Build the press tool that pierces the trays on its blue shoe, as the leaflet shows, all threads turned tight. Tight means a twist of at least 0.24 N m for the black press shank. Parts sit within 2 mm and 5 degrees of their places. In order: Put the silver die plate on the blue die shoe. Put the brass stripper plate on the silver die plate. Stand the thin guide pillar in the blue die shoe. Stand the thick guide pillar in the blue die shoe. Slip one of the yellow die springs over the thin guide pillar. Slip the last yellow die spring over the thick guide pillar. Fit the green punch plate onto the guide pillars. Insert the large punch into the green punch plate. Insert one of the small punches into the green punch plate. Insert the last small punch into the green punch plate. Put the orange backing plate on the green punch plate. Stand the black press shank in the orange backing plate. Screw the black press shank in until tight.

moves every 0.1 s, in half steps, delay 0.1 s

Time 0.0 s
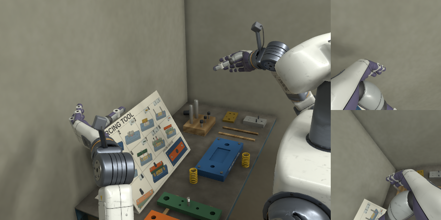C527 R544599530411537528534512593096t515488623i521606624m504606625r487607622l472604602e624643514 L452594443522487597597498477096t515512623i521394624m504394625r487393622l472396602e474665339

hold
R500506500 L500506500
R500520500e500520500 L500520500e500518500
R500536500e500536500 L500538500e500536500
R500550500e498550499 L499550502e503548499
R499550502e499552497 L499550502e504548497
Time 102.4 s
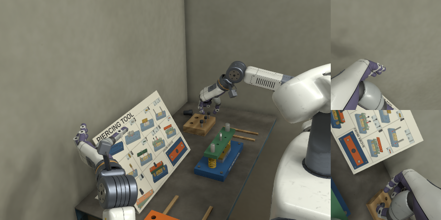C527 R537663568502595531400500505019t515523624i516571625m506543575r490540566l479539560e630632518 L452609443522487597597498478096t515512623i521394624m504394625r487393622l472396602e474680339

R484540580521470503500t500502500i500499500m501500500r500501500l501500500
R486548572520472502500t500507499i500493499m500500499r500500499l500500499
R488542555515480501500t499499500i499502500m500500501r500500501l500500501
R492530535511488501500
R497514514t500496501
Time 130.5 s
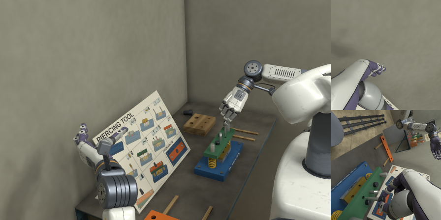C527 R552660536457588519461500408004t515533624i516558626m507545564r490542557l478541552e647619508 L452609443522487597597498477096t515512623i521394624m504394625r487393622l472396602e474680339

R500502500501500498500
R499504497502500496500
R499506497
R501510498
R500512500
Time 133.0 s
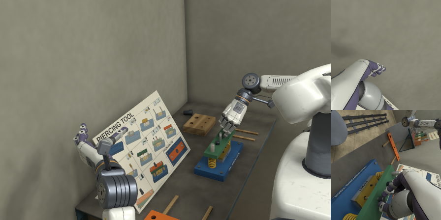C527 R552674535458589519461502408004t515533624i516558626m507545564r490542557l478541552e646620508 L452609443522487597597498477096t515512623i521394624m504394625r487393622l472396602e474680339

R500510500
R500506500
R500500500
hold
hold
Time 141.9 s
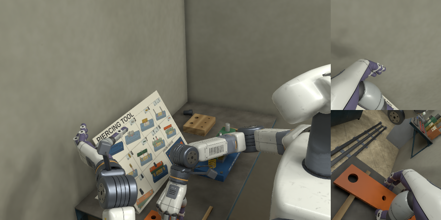C527 R497699442500600500452500412048t515516624i524579625m507579625r490540559l479540554e571666511 L452609443522487597597498477096t515512623i521394624m504394625r487393622l472396602e474680339

Rr500501497l500500498
R500496500
R500492500l500501498
R500488500
R500478500r499501499
R502466501
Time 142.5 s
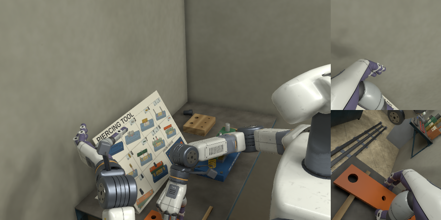C527 R497698442500600500452500412048t515516624i524579625m507579625r490542557l478541551e571666511 L452610443522487597597498477096t515512623i521394624m504394625r487393622l472396602e474680339

R510452515500492500500e501470514
R522438539500478500500
R533434561500468500500
R539438574500464500500
R541442579500460500500
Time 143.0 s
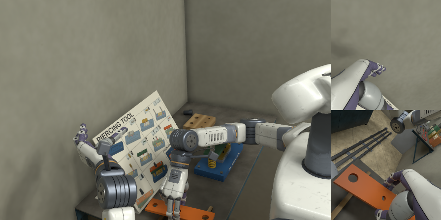C527 R502685451500600500466500406048t515516624i523579625m507579625r490542556l478541551e575657516 L452609443522487597597498477096t515512623i521394624m504394625r487393622l472396602e474680339

R544446579498460499500
R542446578498460499500
R543446580500460500500
R543448580501460498500
R542452578501460498500
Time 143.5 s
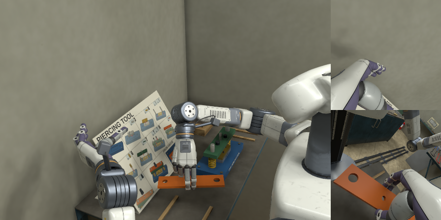C527 R514671473499600499504499400048t515516624i523579625m507579625r490542556l478541551e582651520 L452609443522487597597498477096t515512623i521394624m504394625r487393622l472396602e474680339

R543458580501458498500e518460512
R543464580503458499500e524444515
R544470579501460498500e526438514
R542476578501460498500e522450510
R540484577501462498500e523444508
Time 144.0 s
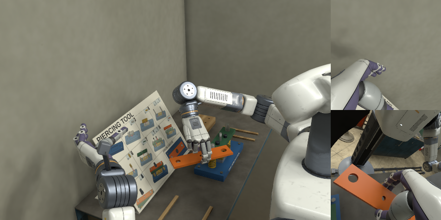C527 R524664491500600499536499407048t515516624i523579625m507579625r490542556l478541551e588639523 L452609443522487597597498477096t515512623i521394624m504394625r487393622l472396602e474680339

R539492574501462498500e530422507 Le500500500
R539494571500464500500e532404504 Le500502500
R540494569502464501500e527400496
R539494571502462501500e521404491
R539494574502462501500e512408486
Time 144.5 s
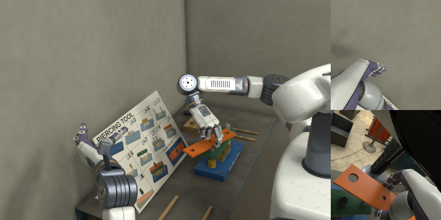C527 R535663512500600500567500426048t515516624i523579625m507579625r490542556l478541551e595617523 L452609443522487597597498477096t515512623i521394624m504394625r487393622l472396602e474680339

R540494577500460500500e509422484
R542496578501462498500e507436483
R538500568503464499500e504458489
R526508548503474499500t501533491r500501499l500501500e503482495
R515512526503484499500e502502501
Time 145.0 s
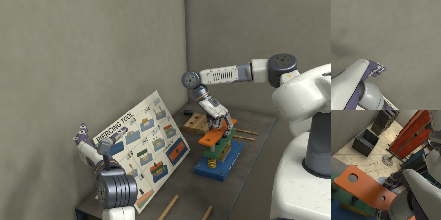C527 R544664530500600499586500449048t515516624i524579625m507579625r490542556l478541551e597604520 L452609443522487597597498477096t515512623i521394624m504394625r487393622l472396602e474680339

R506510510e499504502
R501500503
hold
hold
hold
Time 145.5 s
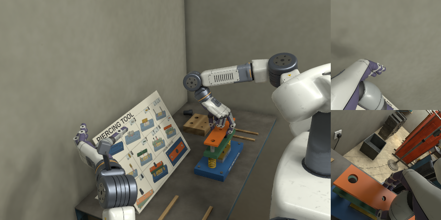C527 R545666531500600500588500452048t514516624i524579625m507579625r490543556l478542551e597604520 L452609443522487597597498477096t515512623i521394624m504394625r487393622l472396602e474680339

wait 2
R499494497
Rt504533491m499483495
hold
R501494498
hold
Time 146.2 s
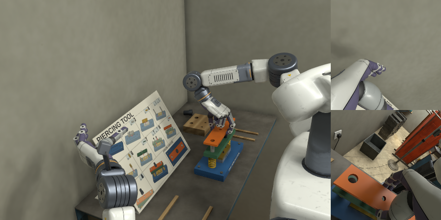C527 R545666531500600500588500452048t515516624i523579625m506579625r490543556l478542551e597604520 L452609443522487597597498477096t515512623i521394624m504394625r487393622l472396602e474680339

hold
R501496498499500502500
R501498498496500503500
R501502498
R501504498
R501506498
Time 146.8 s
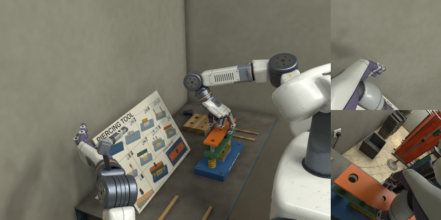C527 R545667531499600498588500452048t515516624i523579625m506579625r490543556l478542551e598605521 L452609443522487597597498477096t515512623i521394624m504394625r487393622l472396602e474680339

R501506498
R501506498
R500506500
R500506500e501512503
R500506500e503516504
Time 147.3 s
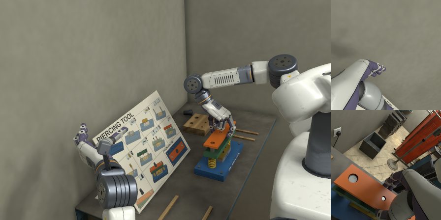C527 R545670531499600498588500452048t515516624i523579625m506579625r490543556l478542551e597607521 L452609443522487597597498477096t515512623i521394624m504394625r487393622l472396602e474680339

R501506498
R501506498
R501506498
R500506500
R500506500
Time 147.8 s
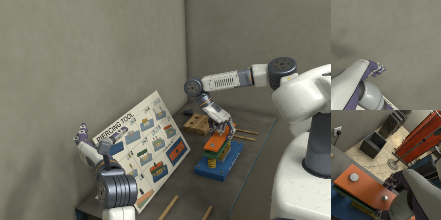C527 R545672531499600499588500452048t515516624i523579625m506579625r490543556l478542551e598609522 L452609443522487597597498477096t515512623i521394624m504394625r487393622l472396602e474680339

R500506500
R501504498
hold
R500496500
hold
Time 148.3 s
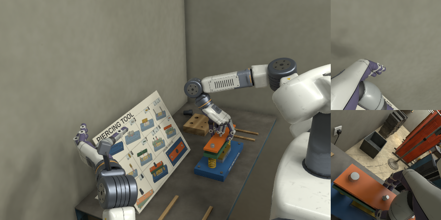C527 R545673531499600499588500452048t515516624i523579625m506579625r490543556l478542551e597609522 L452609443522487597597498477096t515512623i521394624m504394625r487393622l472396602e474680339

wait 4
R501500498t501519497i499490499m500490498
R501498498t500502500i500499500m500499500
R500496500t500498500i500502500m500502500
R500496500t500497500i500504500m500504500
R500496500t500490499i500509500m500509500r500499502l500499501
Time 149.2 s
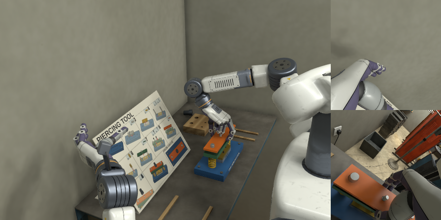C527 R545673531499600499588500452052t515513625i523581625m506581626r490543556l478542551e598609522 L452609443522487597597498477096t515512623i521394624m504394625r487393622l472396602e474680339

R500494500i500509500m500508500r500498504l501498503
R500484500t500495500i500503500m500503500r500499503l501498506
R498470499500502500500t500500501r500499506l501499504
R493452492499510502500t500502500i500497500e499472493
R487440482496520503500r500499505l500500502e498458487
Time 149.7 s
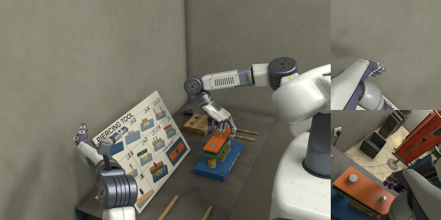C527 R545667531499600498586500449066t515506625i523587625m506587626r490541563l478540556e598607521 L452609443522487597597498477096t515512623i521394624m504394625r487393622l472396602e474680339

R481448472495530504500e499468490
R477466467494536503500l500500502e501494498
R476480469493538505500r500500501e507512504
R478482470493538505500l501500501
R477480467494538506500l501500501
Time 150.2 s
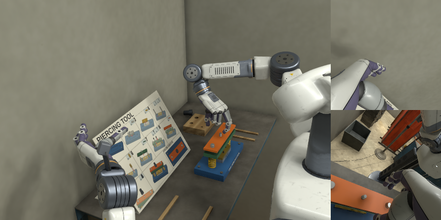C527 R539658523494600494567500426065t515507624i523586625m506587626r490540566l478539559e599604520 L452610443522487597597498477096t515512623i521394624m504394625r487393622l472396602e474680339

R476478464494538506500
R476480464496538507500
R477480467496538507500e523514504
R477480467495538509500e525518504
R477480467495536509500e528520504
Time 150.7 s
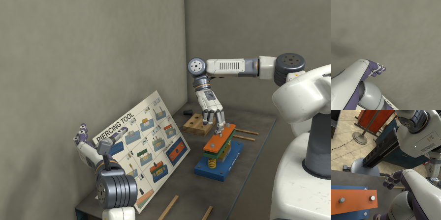C527 R533652514486599494538500408065t515507624i523586625m506587626r490540566l479539559e604606521 L452609443522487597597498477096t515512623i521394624m504394625r487393622l472396602e474680339

R478480465498536508500e526518503
R478480465498538508500
R476480464498538508500
R478480465498538508500
R476480464499538511500
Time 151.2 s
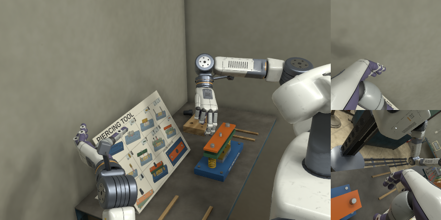C527 R526647505478598499506500400065t515507624i523586625m506587626r490540566l479539559e611609521 L452609443522487597597498477096t515512623i521394624m504394625r487393622l472396602e474680339

R476480464500538509500
R476478464500538509500
R476478464500538509500e522494494
R478480465502536508500
R476482464502536508500
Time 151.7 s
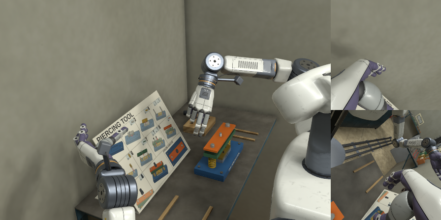C527 R521642497472596507475500403065t515507624i523586625m506587626r490540566l479539559e616609520 L452609443522487597597498477096t515512623i521394624m504394625r487393622l472396602e474680339

R476482464502538508500
R476480464502538508500
R476480464503536506500
R477482467503534506500
R484486475503526506500
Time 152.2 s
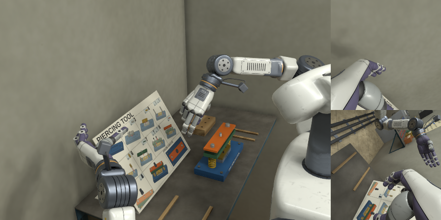C527 R514637488471593521443500418065t515507624i523586625m506587626r490540566l479539559e617605519 L452609443522487597597498477096t515512623i521394624m504394625r487393622l472396602e474680339

R491490484503516504500
R495496493501508503500
hold
hold
hold
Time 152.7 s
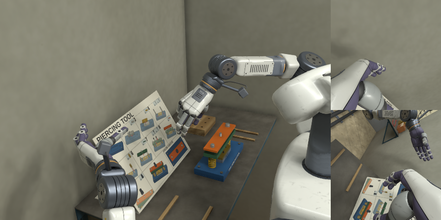C527 R512635485470593524437500423065t515507624i523586625m506587626r490540566l479539559e616604518 L452609443522487597597498477096t515512623i521394624m504394625r487393622l472396602e474680339

hold
hold
R501502503
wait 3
B500500501
B500497510
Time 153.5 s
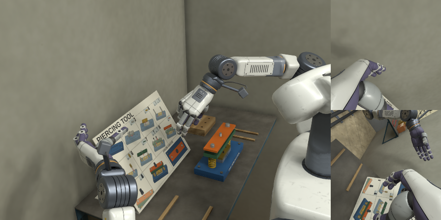C527 R512636486470593524437500423065t515507624i523586625m506587626r490540566l479539559e616604518 L452609443522487597597498478096t515512623i521394624m504394625r487393622l472396602e474680339

B500491527
B500484546
B500480559
B499479563
B497481559
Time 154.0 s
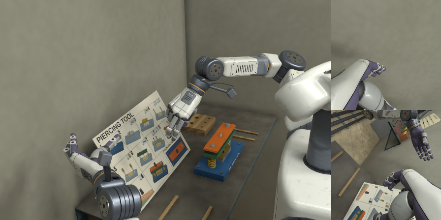C527 R498636478467593518452500412065t515507624i523586625m506587626r490540566l479539559e597604528 L447610425504487599600498496096t515512623i521394624m504394625r487393622l472396602e486680328

B497484549
R501498498500500500500 B498490532
hold
hold
hold
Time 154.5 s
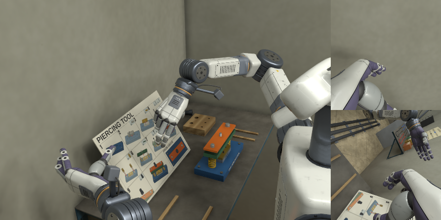C527 R494636474466593515459500409065t515507624i523586625m506587626r490540566l479539559e585604532 L447609417496487599600498504096t515512623i521394624m504394625r487393622l472396602e495680322

hold
hold
R501500501
hold
hold
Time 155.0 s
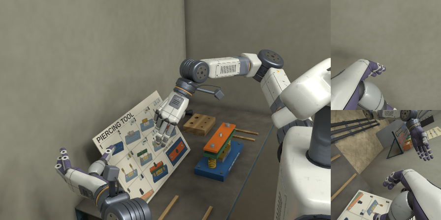C527 R494635474466593515459500409065t515507624i523586625m506587626r490540566l479539559e586604532 L447609417496487599600498504096t515512623i521394624m504394625r487393622l472396602e495680322

hold
Ri500502500m500498499
Rt500495501i498507501m499484494
Rt500488500i495513500m499469480
Rt500484499i494513499m500462459
Rt500486498i494512497m501474458
Ri496507498m501489472
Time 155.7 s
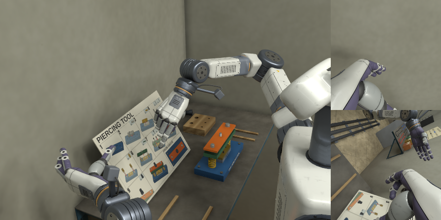C527 R494635474466593515459500409069t515490623i516603624m506544581r490540566l479539559e586604532 L447609417496487599600498504096t515512623i521394624m504394625r487393622l472396602e495680322

hold
Rm500500496
Rm500500498
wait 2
Rt500502501i500498501
R502500507499504499500t500518502i500482502
R503502517498510496500t500517502i500483502
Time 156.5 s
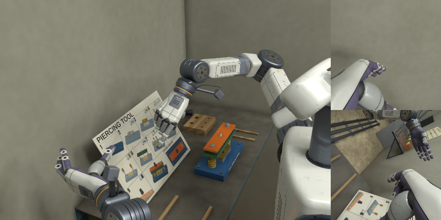C527 R494635475467593515457500410057t515498625i515594626m506544574r490540566l479539559e586604532 L447609417496487599600498504096t515512623i521394624m504394625r487393622l472396602e495680322

R508504532497520494500t500513500i500487500
R512504545496530493500t500508499i500491499
R515506553494534492500t500510500i500489500
R514506555493536490500t500514500i500488500
R514506558491536489500t500505500i500497500
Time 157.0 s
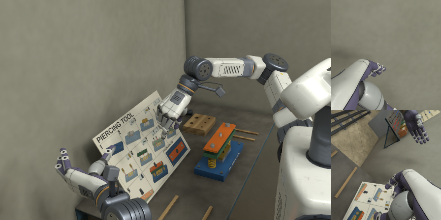C527 R498637487478596518435499424029t515516625i515577625m506544574r490540566l479539559e592610534 L447609417496487599600498504096t515512623i521394624m504394625r487393622l472396602e495680322

R514506558493538490500t501514498i501488498m500500498r500500498l500500499
R515506556491536492500t500502500i500497500m501500500r500500501l500500501
R517506558491536492500t500502500m500500501r500500501l500500501
R515506559491536492500t500506499i500493499m499500500r500500499l501500500
R515506559490538493500t500499500i500501500m499500500r500500499l501500500
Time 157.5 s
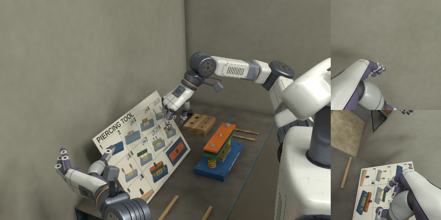C527 R502639500490598515416500446021t515522624i515571625m506543574r490540566l479539560e598617535 L447609417496487599600498504096t515512623i521394624m504394625r487393622l472396602e495680322

R514506558489538495500t500499500r501500500
R515506559489536495500r500500501
R515506559490536496500
R515506559490536496500
R515506559490536496500
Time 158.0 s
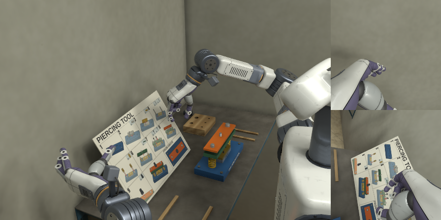C527 R506640517498600506402499480023t515521624i516573625m506543574r490540566l479539560e603625535 L447609417496487599600498504096t515512623i521394624m504394625r487393622l472396602e495680322

R515506559489536497500
R518506559487538499500
R518506559487538499500
R517508560489536500500
R516510562489536500500
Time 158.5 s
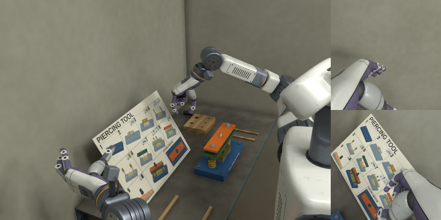C527 R510642530499600496400500509023t515521624i516573625m506543574r490540566l479539560e608631534 L447609417496487599600498504096t515512623i521394624m504394625r487393622l472396602e495680322

R516514565490536502500
R513516568489536503500
R511520572489536503500e507526496
R509524575489536503500e506522497
R507528579489536506500
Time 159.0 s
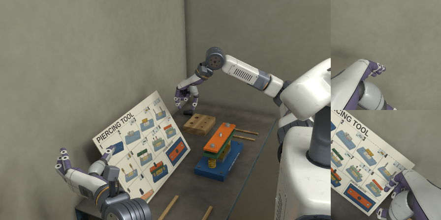C527 R514646548494599486408500540023t515521624i516573625m506543574r490540566l479539560e611637533 L447609417496487599600498504096t515512623i521394624m504394625r487393622l472396602e495680322

R507532582490538507500
R507534582492538506500
R506534583492536506500
R505536585492536509500
R506536583492536509500
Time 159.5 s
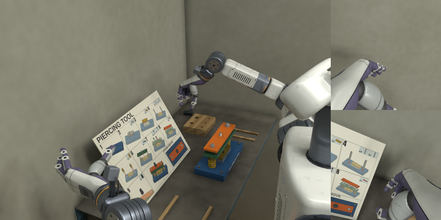C527 R515655569483597481426500568023t515521624i516573625m506543574r490540566l479539560e613638532 L447609417496487599600498504096t515512623i521394624m504394625r487393622l472396602e495680322

R508536585492538509500
R506534583493536510500
R505536585495538511500
R506536583496538510500
R506538583496538510500
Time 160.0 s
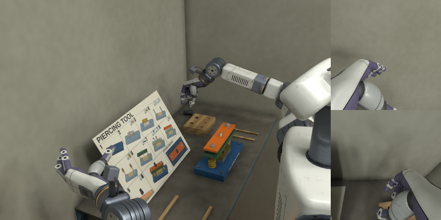C527 R516665593467593483455500589023t515521624i516573625m506543574r490540566l479539560e611636533 L447609417496487599600498504096t515512623i521394624m504394625r487393622l472396602e495680322

R505536582496536513500
R506536580496536513500
R505536582497538511500
R505536582499538510500
R505536582500536511500
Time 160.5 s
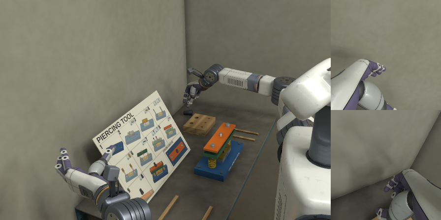C527 R517673612455589492483500599023t515521624i516573625m506543574r490540566l479539560e604629535 L447609417496487599600498504096t515512623i521394624m504394625r487393622l472396602e495680322

R505536582499536513500e442486508 Le500500500
R505536582500538514500
R503538581502538513500
R502536576502536510500
R501526554502526507500
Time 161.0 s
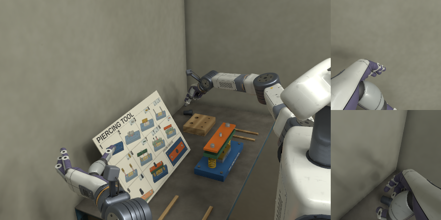C527 R518682633445583508514500599023t515521624i516573625m506543574r490540566l479539560e586628536 L447609417496487599600498504096t515512623i521394624m504394625r487393622l472396602e495680322

R502516535502518507500
R502506518
hold
hold
hold
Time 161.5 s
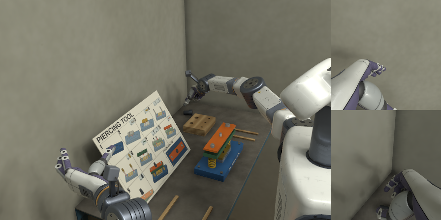C527 R518684638443582512522500598023t515521624i516573625m506543574r490540566l479539560e579631536 L447609417496487599600498504096t515512623i521394624m504394625r487393622l472396602e495680322

hold
R497492486500496497500
R495484470500490494500
R492470445498482490500
R488460422497474486500
R484452407498468484500
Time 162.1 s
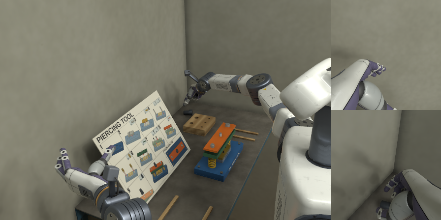C527 R516680630447585507513500599023t515521624i516573625m506543574r490540566l479539560e591627536 L447609417496487599600498504096t515512623i521394624m504394625r487393622l472396602e495680322

R482448400500466483500
R482448397500466483500
R482448397501466482500
R481450399501466482500
R481448399501466482500
